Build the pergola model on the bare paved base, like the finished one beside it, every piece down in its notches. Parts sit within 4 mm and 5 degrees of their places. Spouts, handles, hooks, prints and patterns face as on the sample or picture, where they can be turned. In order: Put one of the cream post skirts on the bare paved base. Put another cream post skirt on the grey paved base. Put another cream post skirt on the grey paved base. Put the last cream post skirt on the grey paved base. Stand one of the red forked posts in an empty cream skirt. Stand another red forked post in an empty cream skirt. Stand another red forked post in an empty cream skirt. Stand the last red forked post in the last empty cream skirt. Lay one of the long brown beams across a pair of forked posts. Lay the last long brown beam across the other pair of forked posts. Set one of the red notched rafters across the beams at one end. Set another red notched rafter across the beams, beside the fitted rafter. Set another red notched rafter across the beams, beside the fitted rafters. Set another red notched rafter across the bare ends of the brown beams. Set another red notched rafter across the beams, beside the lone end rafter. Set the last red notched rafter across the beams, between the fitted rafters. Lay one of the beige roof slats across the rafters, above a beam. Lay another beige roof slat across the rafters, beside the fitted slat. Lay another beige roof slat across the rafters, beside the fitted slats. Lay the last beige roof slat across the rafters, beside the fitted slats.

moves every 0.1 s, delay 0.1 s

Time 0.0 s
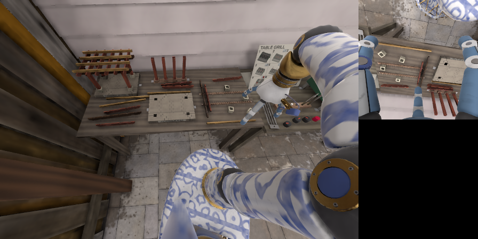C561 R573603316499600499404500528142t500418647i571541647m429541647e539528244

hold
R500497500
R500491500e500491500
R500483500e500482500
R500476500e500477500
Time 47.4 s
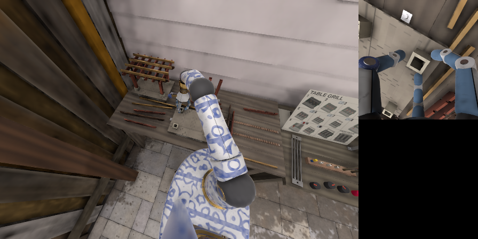C561 R501690376490596473533529590053t500466646i530517646m470517646e518587325

R505476503
R512469507
R521464513
R529463516
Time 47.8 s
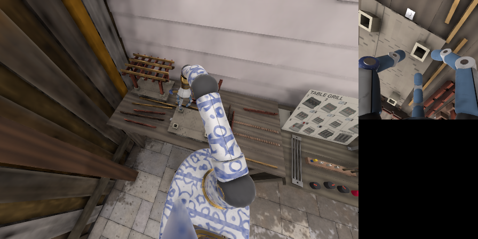C561 R503682378490596473533528590053t500466646i530517646m471517646e520582324

R532463518502499499500e512492500
R534464519504499498500
R534466520506498497500
R536468520507498497500
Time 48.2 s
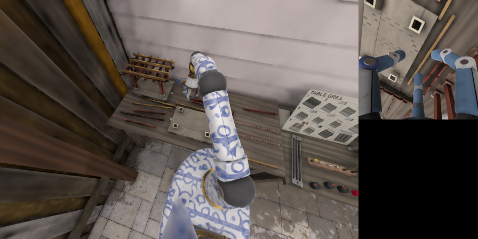C561 R518665386492597477533524591053t500466646i530517646m470517646e526578324

R537469521508498497500
R537469520508498497500
R536469520508498497500
R535468520508498497500
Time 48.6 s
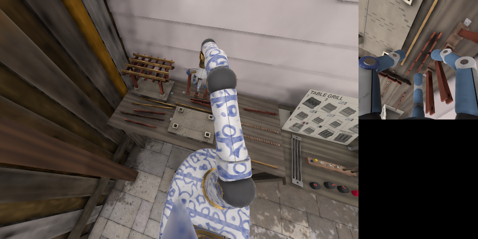C561 R531653394496599487531514594053t500466646i530517646m470517646e532574323

R533471519507499497500
R529476517506499498500
R522487513504499499500
R515499508502499499500
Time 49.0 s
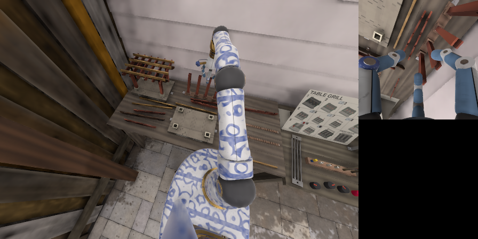C561 R546640404499600497529503596053t500466646i530517646m470517646e539574324

R507505504
R503504502
hold
hold
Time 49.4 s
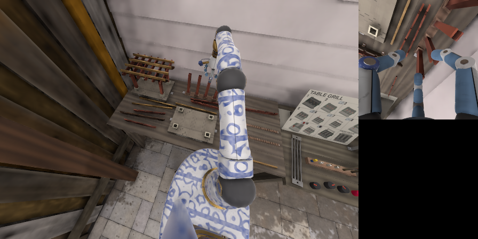C561 R549642405500600498528502596053t500466646i530517646m470517646e541577325

hold
B501503500
B504514500
B508528500
B513541500
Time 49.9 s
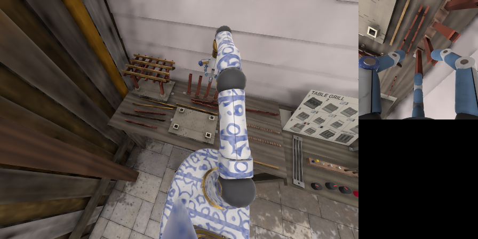C561 R548641405500600499528502596053t500466646i530517646m470517646e541577325

B515550500
B516554500
B516553500
B515547500
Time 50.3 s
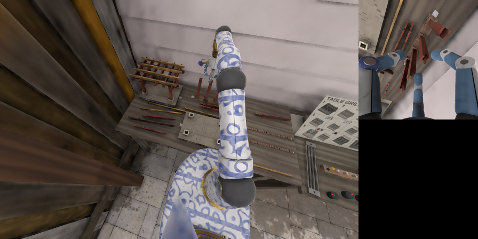C561 R549642405500600498528502596053t500466646i530517646m470517646e544577324

B511536500
B507523500
hold
hold
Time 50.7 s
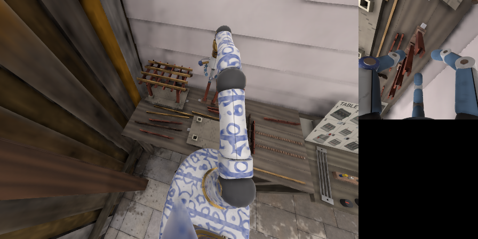C561 R549642405500600498528502596053t500466646i530517646m470517646e542577325

hold
hold
hold
hold
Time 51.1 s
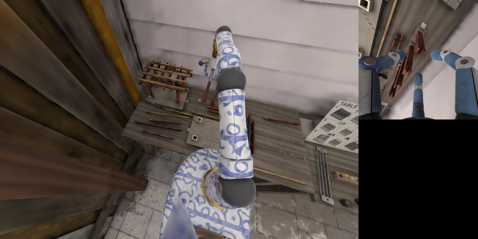C561 R549642405500600498528502596053t500466646i530517646m470517646e541577325

hold
hold
R499507501t500503500i497498500m503498500
R498514502t500504500i496498500m504498500
R497519502t500504500i496498500
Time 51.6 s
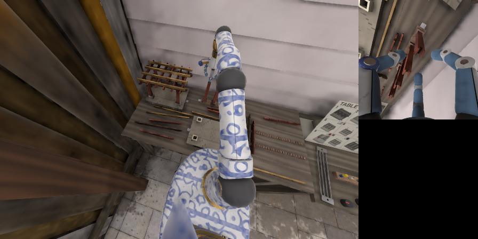C561 R549643405500600498528502596052t500466646i530517646m471517646e541577326

R498522501t500504500i496498500m503498500
R499526500t500506499i492495498m508495498
R500527500t500501500i499499500m501499500
R500522500t500504499i494497498m506497498
